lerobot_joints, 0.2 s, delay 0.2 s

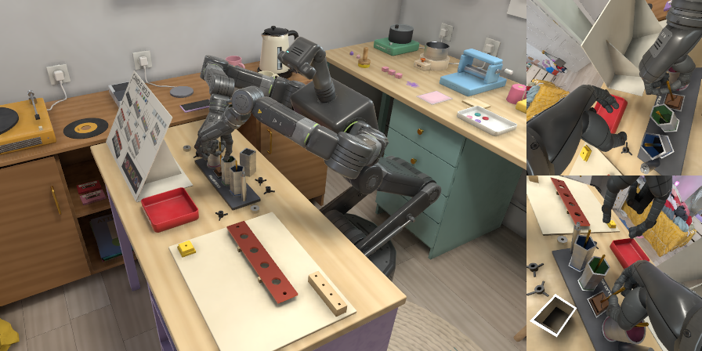R joints 131 38 -86 111 -89 67 -135, 525 -44 91, -8 11 -99, 82 58 0, 0, tips 17 36 107, 19 53 108, 6 43 74, -10 40 66, -21 39 60. L joints 140 37 -89 94 102 -70 22, 583 67 166, 0 0 -100, -77 64 0, 46, tips 15 -16 124, 24 -77 125, 6 -77 125, -10 -40 66, -22 -39 60. Torso joints 71. Base. Camera 1010 1127 878, -40 -72 -57, -88 48 0
{"right_j1.pos": 131.2, "right_j2.pos": 37.9, "right_j3.pos": -86.4, "right_j4.pos": 111.1, "right_j5.pos": -89.2, "right_j6.pos": 66.7, "right_j7.pos": -134.9, "right_grip.pos": 0, "right_thumb_x.pos": 17.1, "right_thumb_y.pos": 35.8, "right_thumb_z.pos": 106.7, "right_index_x.pos": 18.9, "right_index_y.pos": 53.2, "right_index_z.pos": 108.3, "right_middle_x.pos": 6.3, "right_middle_y.pos": 43.4, "right_middle_z.pos": 74.0, "right_ring_x.pos": -9.8, "right_ring_y.pos": 40.2, "right_ring_z.pos": 66.2, "right_little_x.pos": -21.4, "right_little_y.pos": 38.9, "right_little_z.pos": 59.6, "left_j1.pos": 140.3, "left_j2.pos": 36.8, "left_j3.pos": -89.4, "left_j4.pos": 94.3, "left_j5.pos": 101.5, "left_j6.pos": -70.5, "left_j7.pos": 22.1, "left_grip.pos": 48, "left_thumb_x.pos": 15.3, "left_thumb_y.pos": -16.2, "left_thumb_z.pos": 124.0, "left_index_x.pos": 23.8, "left_index_y.pos": -76.9, "left_index_z.pos": 125.2, "left_middle_x.pos": 6.3, "left_middle_y.pos": -77.1, "left_middle_z.pos": 125.0, "left_ring_x.pos": -10.2, "left_ring_y.pos": -39.9, "left_ring_z.pos": 65.9, "left_little_x.pos": -21.7, "left_little_y.pos": -39.0, "left_little_z.pos": 59.5, "t1.pos": 70.8, "forward.pos": 0.0, "left.pos": 0.0, "turn_left.pos": 0.0}

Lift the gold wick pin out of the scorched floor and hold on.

{"right_j1.pos": 131.7, "right_j2.pos": 37.7, "right_j3.pos": -85.9, "right_j4.pos": 110.5, "right_j5.pos": -88.4, "right_j6.pos": 67.3, "right_j7.pos": -135.3, "right_grip.pos": 0, "right_thumb_x.pos": 17.9, "right_thumb_y.pos": 39.4, "right_thumb_z.pos": 104.7, "right_index_x.pos": 20.0, "right_index_y.pos": 49.1, "right_index_z.pos": 105.9, "right_middle_x.pos": 6.3, "right_middle_y.pos": 43.5, "right_middle_z.pos": 68.9, "right_ring_x.pos": -9.8, "right_ring_y.pos": 40.1, "right_ring_z.pos": 61.1, "right_little_x.pos": -20.4, "right_little_y.pos": 39.4, "right_little_z.pos": 55.8, "left_j1.pos": 140.3, "left_j2.pos": 36.8, "left_j3.pos": -89.4, "left_j4.pos": 94.3, "left_j5.pos": 101.5, "left_j6.pos": -70.5, "left_j7.pos": 22.1, "left_grip.pos": 48, "left_thumb_x.pos": 15.4, "left_thumb_y.pos": -15.9, "left_thumb_z.pos": 124.0, "left_index_x.pos": 23.8, "left_index_y.pos": -77.1, "left_index_z.pos": 125.3, "left_middle_x.pos": 6.3, "left_middle_y.pos": -77.3, "left_middle_z.pos": 125.1, "left_ring_x.pos": -10.3, "left_ring_y.pos": -40.0, "left_ring_z.pos": 65.4, "left_little_x.pos": -21.2, "left_little_y.pos": -39.5, "left_little_z.pos": 59.2, "t1.pos": 70.8, "forward.pos": -0.1, "left.pos": 0.0, "turn_left.pos": 0.0}
